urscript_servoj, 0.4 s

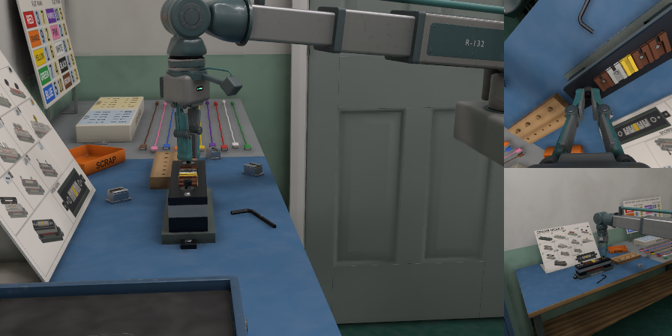R joints -17 96 143 143 0 -96 52, 758 222 947, 0 0 -100, 57 82 0, 11. Torso joints 609. Base. Camera 743 1370 1217, -8 -96 -25, -100 8 0
servoj([-0.3044, 1.6729, 0.143, 0.143, -0.0002, -1.6718, 0.9084])
rq_move(227)
set_torso([0.609])
set_base([0.000, 0.000, 0.0000])

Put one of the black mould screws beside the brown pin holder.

servoj([-0.3044, 1.6771, 0.143, 0.143, 0.0000, -1.6760, 0.9085])
rq_move(255)
set_base([0.000, 0.000, -0.0002])
